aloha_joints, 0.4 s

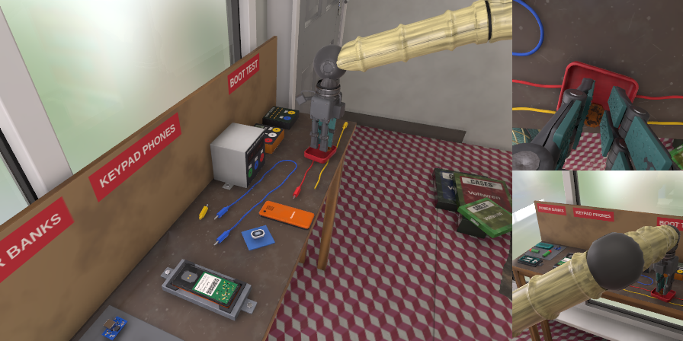R joints 146 51 16 91 -55 -69 17, 739 -555 824, 0 1 -100, -9 -100 -1, 19. Torso joints 398. Camera 458 254 1343, 43 -68 -59, -85 -52 -2
[2.555, 0.883, 0.286, 1.581, -0.968, -1.207, 0.289, 0.17, 0.398]

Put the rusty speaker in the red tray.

[2.548, 0.880, 0.288, 1.579, -0.966, -1.202, 0.290, 0.14, 0.398]
